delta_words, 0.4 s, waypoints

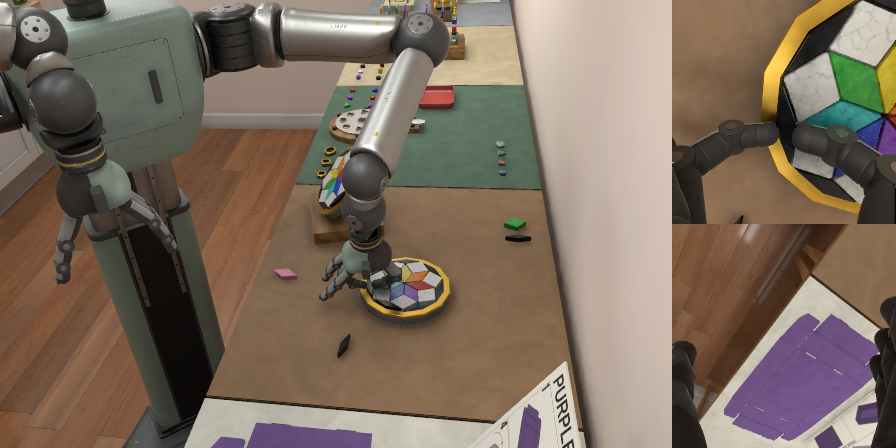R -354 523 712, 0 100 0, 87 0 50, 126, tips 0 -75 145, 23 74 147, 0 74 147, -23 74 147. L 2 818 951, 0 97 26, 100 2 -7, 8, tips 0 15 129, 23 -87 140, 0 -11 131, -23 -89 140. Base. Camera 851, -4 57 82, 100 8 0

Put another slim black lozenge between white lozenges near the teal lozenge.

R tipaway 0 L right 0 open 3t500502500i500500500m500498500r500501500 B500500500
